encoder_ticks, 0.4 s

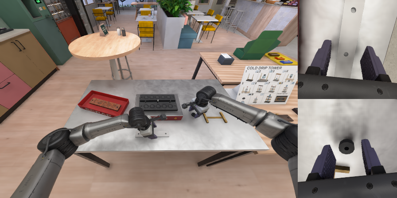R joints 84 44 -96 80 -92 80 -74, 604 -304 34, 0 0 -100, 93 36 0, 48. L joints 66 24 -77 104 -104 72 -14, 471 -25 39, 0 -45 -89, -100 0 0, 54. Torso joints 291. Base. Head 0 49. Camera 238 0 588, 66 0 -75, 0 -100 0
3004,2548,961,2963,997,2956,1201,48,2799,2324,1171,3237,863,2866,1890,54,291,0,0,2048,2047,2603

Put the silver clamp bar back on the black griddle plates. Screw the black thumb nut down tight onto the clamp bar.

2986,2544,958,2955,987,2936,1200,48,2782,2323,1162,3227,847,2851,1879,54,291,0,0,2048,2047,2603
